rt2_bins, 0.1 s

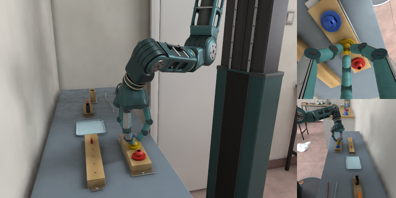R 415 76 56, -2 1 -100, -31 95 2, 16, tips 0 -16 153, 14 8 153, -14 8 153. Camera 669 640 347, -45 -85 -28, -88 47 1

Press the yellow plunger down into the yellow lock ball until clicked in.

0 128 128 130 128 128 128 227 128 128 128 128 128 128 128 128 128
